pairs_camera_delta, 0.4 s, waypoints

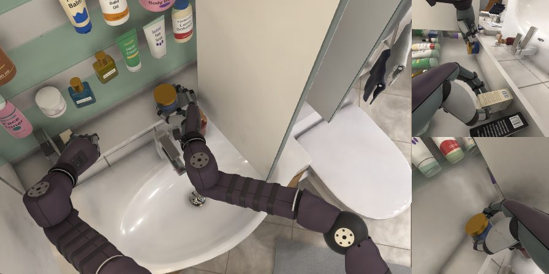R -124 -86 1198, -77 -33 54, 56 -75 34, 58, tips 14 37 138, 21 110 140, 4 110 142, -9 29 61, -21 30 57. L -339 28 1112, -46 -27 85, -80 54 -25, 25, tips 15 -20 140, 24 -60 141, 6 -60 140, -9 -37 58, -23 -36 52. Camera 1097, 0 -41 -91

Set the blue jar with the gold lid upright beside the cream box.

R: position x=+0 y=-2 z=-4 rotation rx=+0.1 ry=+0.0 rz=+0.0 grip=-15 thumb thumb_x=+1 thumb_y=+12 thumb_z=-4 index index_x=+0 index_y=-5 index_z=+1 middle middle_x=+0 middle_y=-7 middle_z=+0 ring ring_x=+0 ring_y=+0 ring_z=+0 little little_x=+0 little_y=-1 little_z=+1 | L: grip=-15 thumb thumb_x=+2 thumb_y=-17 thumb_z=-4 index index_x=-1 index_y=+9 index_z=-3 middle middle_x=+0 middle_y=+8 middle_z=-3 ring ring_x=+0 ring_y=+0 ring_z=+0 little little_x=+0 little_y=+0 little_z=+0
